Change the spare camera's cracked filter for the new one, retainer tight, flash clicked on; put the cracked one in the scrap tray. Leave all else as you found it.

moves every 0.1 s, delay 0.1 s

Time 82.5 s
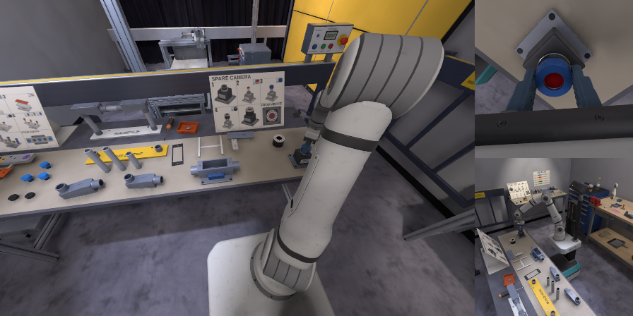C548 R579629379500600499567500574040e547522306 E490548

R501501501501556500500
R501501501501556500500
R501501500501552500500
R501501500500533500500
R500501500500512500500
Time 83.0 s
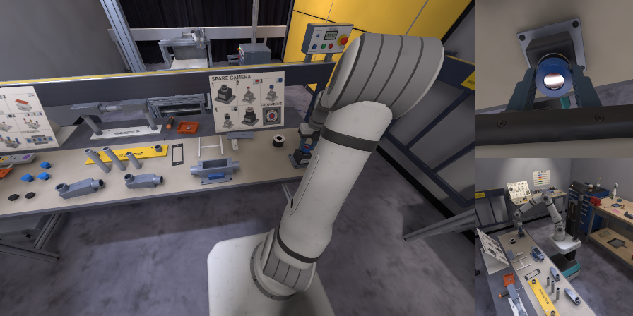C548 R579629379500600500599500486040e547522306 E490548

hold
hold
R500501500500500500510
hold
hold
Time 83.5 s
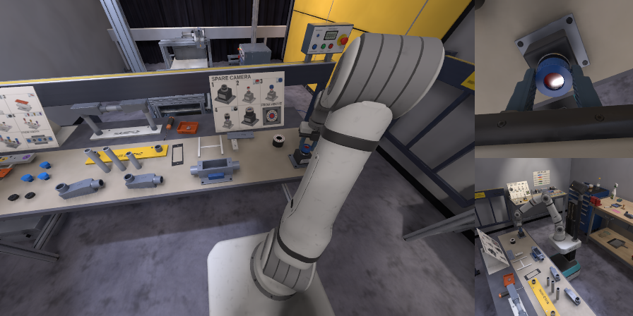C548 R579630379500600500598500481049e547522306 E490548

hold
R500499500500488500500
R501499501500466500500
R501499500500450500500
R500500500500446500500
